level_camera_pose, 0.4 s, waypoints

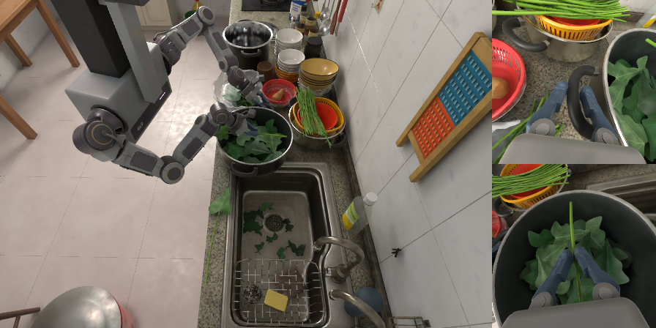R 35 814 720, 73 68 10, 15 -1 -99, 3. L 88 865 933, 74 57 -36, -43 0 -90, 18. Base. Camera 977, 0 82 57, 100 0 0
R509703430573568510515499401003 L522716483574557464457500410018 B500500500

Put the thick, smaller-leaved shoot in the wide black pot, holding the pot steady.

R510719435568573513518500402005 L522716483573557463455500410009
